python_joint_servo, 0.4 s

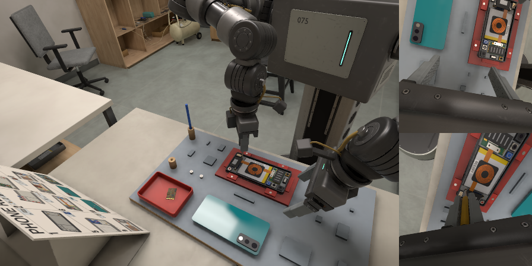R joints 112 -1 -107 97 -71 19 46, 477 4 87, 1 0 -100, 62 78 1, 13. L joints 119 42 -125 112 -40 17 -91, 526 198 101, 11 -45 -88, -96 -26 1, 94. Torso joints 633. Camera 849 308 552, -45 -61 -65, -74 66 -10
right.servo_j([1.950, -0.013, -1.861, 1.686, -1.231, 0.336, 0.804])
right.gripper.move(0.013)
left.servo_j([2.070, 0.740, -2.178, 1.957, -0.699, 0.298, -1.585])
left.gripper.move(0.094)
torso.move(0.633)

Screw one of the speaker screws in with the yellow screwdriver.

right.servo_j([1.947, -0.017, -1.867, 1.668, -1.227, 0.346, 1.829])
right.gripper.move(0.000)
left.servo_j([2.071, 0.740, -2.178, 1.954, -0.699, 0.301, -1.586])
